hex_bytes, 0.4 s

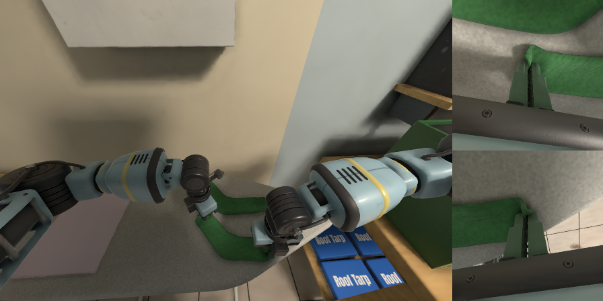R 121 493 153, 0 100 -1, 100 0 5, 4. L -76 494 251, 0 100 0, 59 0 -81, 3. Base. Head 2 40. Camera 1391, 0 65 76, 100 0 0

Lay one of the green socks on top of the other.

AB97F75A08088047D7F249615DC5A280A7FA7DBFF2800800800800800
